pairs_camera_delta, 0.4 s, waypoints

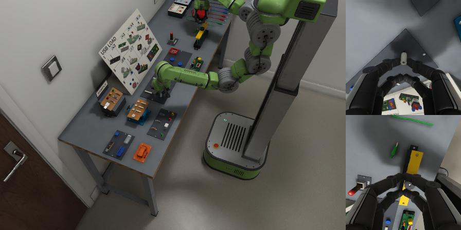R 176 -604 1674, 1 58 81, 99 13 -10, 0, tips 18 -7 146, 18 6 146, -18 5 146, -18 -8 146. L -73 -136 1447, -15 26 95, -92 33 -23, 7, tips 18 12 146, 18 -11 147, -18 -6 146, -18 7 146. Base. Camera 1997, -1 -58 -81

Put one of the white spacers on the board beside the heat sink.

R: position x=+0 y=+0 z=+0 thumb thumb_x=+0 thumb_y=+3 thumb_z=-1 index index_x=+0 index_y=-3 index_z=-1 middle middle_x=+0 middle_y=-3 middle_z=-2 ring ring_x=+0 ring_y=+4 ring_z=-2 | L: position x=+12 y=-69 z=+7 rotation rx=-0.1 ry=+2.5 rz=+3.4 grip=-7 thumb thumb_x=+0 thumb_y=-4 thumb_z=-2 index index_x=+0 index_y=+7 index_z=-3 middle middle_x=+0 middle_y=+4 middle_z=-2 ring ring_x=+0 ring_y=-4 ring_z=-2 | base forward=+0 left=+0 turn_left=+0.0
